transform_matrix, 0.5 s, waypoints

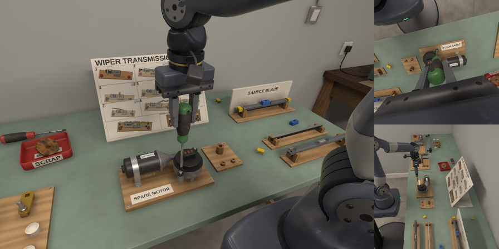R 341 190 1106, 1 0 -100, -7 100 0, 33. Base. Camera -22 348 1359, 75 -35 -56, -40 -92 4
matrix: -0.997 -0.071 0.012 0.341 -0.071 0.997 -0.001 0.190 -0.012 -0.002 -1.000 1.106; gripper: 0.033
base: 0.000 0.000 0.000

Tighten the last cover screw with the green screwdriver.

matrix: -0.300 -0.954 0.006 0.342 -0.954 0.300 0.010 0.191 -0.011 -0.002 -1.000 1.106; gripper: 0.024
